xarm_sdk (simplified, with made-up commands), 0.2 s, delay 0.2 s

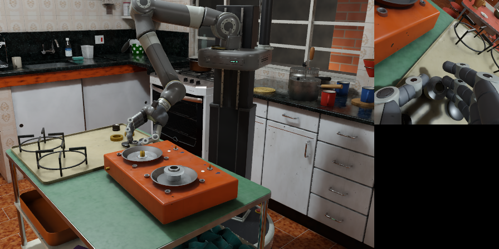R 579 -149 54, 77 -19 -61, 6 -93 37, 23, tips 0 -27 175, 30 19 177, 0 20 177, -30 28 178. Base. Camera 1651 640 545, -84 -44 -31, -47 88 1
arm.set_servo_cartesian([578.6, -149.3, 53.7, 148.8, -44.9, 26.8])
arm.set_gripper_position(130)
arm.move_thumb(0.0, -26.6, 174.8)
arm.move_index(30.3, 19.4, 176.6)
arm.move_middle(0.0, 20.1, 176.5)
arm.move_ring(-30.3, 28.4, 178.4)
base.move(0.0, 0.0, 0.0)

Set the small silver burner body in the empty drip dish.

arm.set_servo_cartesian([600.9, -127.5, 116.7, 148.2, -44.7, 28.6])
arm.set_gripper_position(43)
arm.move_thumb(0.0, -18.3, 172.2)
arm.move_index(30.3, 18.0, 176.0)
arm.move_middle(0.0, 19.4, 176.4)
arm.move_ring(-30.3, 16.4, 175.4)
